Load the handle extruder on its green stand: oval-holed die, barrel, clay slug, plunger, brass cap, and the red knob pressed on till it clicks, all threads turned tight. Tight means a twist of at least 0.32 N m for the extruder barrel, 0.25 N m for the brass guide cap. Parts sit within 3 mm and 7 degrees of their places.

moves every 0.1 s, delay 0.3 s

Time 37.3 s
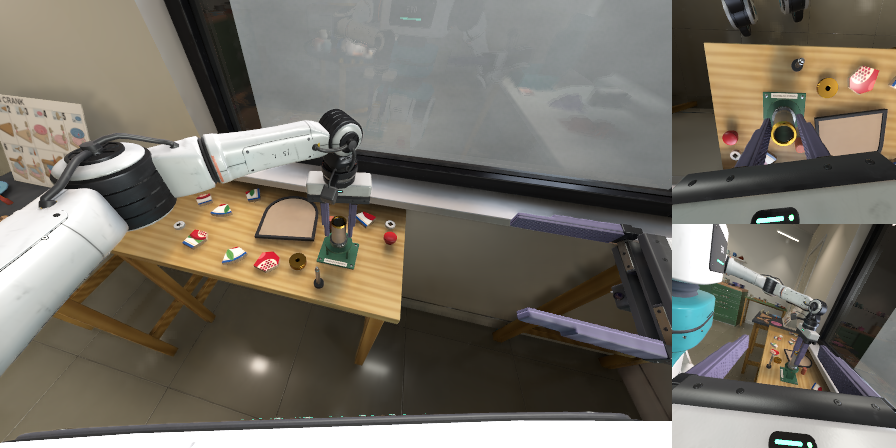C549 R563565289405507532530481593128e606595204 L502613339500600500401500486046e439542300

L500500500500447500500
L500500500500447500500
L500500499500447500500
L500500499500447500500
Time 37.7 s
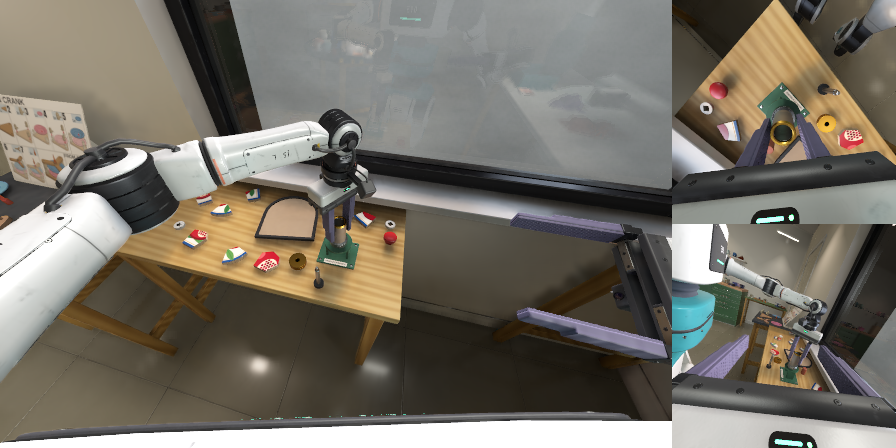C549 R563565289405507532530481593128e606595204 L502613340500600500441500419046e439543300

L500500500500447500500
L500500500500447500500
L500500500500447500500
L500500500500447500500
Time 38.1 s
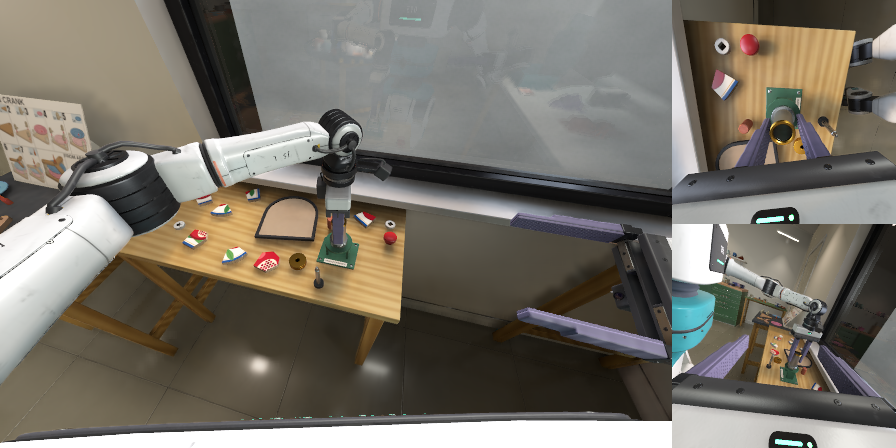C549 R563565289405507532530481593128e606595204 L502613339500600500516500401046e439544300

L500500500500447500500
L501500500500448500500
L501500500500448500500
L500500500500447500500e501507499
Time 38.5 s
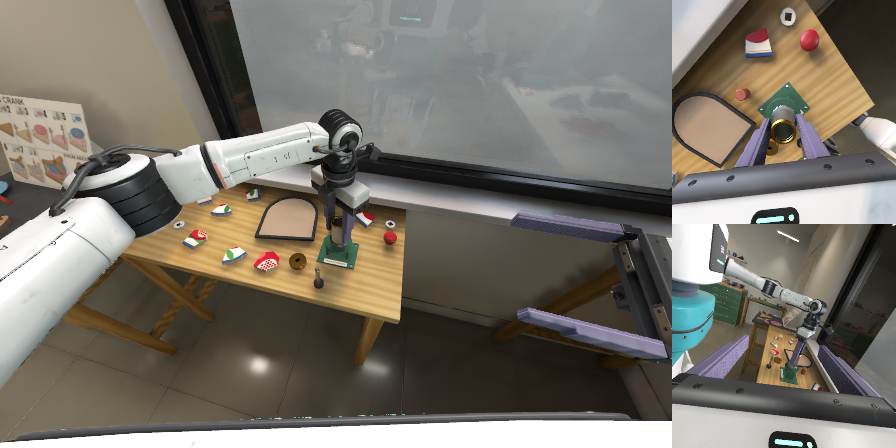C549 R563565289405507532530481593128e606595204 L502613339500600500582500443046e439545299

L500500500500447500500
L500500500500447500500
L500500500500447500500
L501500500500447500500
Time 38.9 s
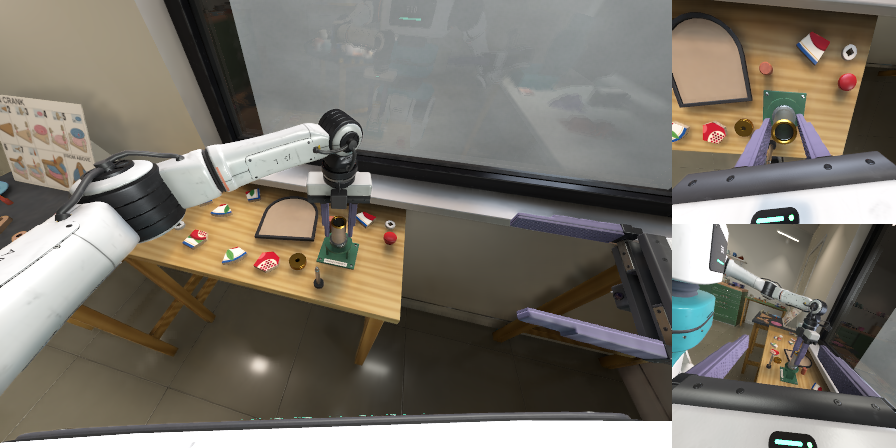C549 R562565289405507532530481593128e606595204 L502613339500600500598500518046e439547299

L500500500500452500500
L500500500500458500500
L500500501500473500500
hold
